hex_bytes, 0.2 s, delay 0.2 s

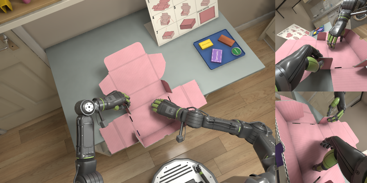R 33 996 294, -15 94 31, -90 -26 35, 80, tips 14 -3 124, 21 92 126, 4 92 125, -12 94 122, -28 93 108. L -143 917 298, 26 96 0, -76 20 -62, 0, tips 15 -46 120, 21 -57 124, 4 -58 125, -13 -60 122, -28 -57 110. Base. Camera 1867, -8 92 38, 100 9 0

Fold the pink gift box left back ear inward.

7F97FE81A8E88FD80530F80281D7F880080080080080080080080080080080080082181F86681970381BFFF800800800800800800800800800800800800800800800800800800
